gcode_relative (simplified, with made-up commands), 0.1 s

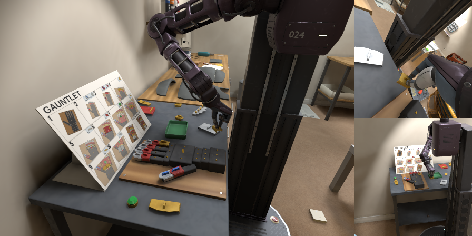R 80 -201 110, 0 0 -100, -50 87 0, 0, tips 12 30 105, 14 44 106, 5 37 55, -8 35 49, -18 34 44. Base. Camera 743 -207 478, -86 -21 -47, -25 97 2

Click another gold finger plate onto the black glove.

G91 G1 X6.4 Y1.6 Z0.0 A0.0 B0.1 C-7.2 S0.5
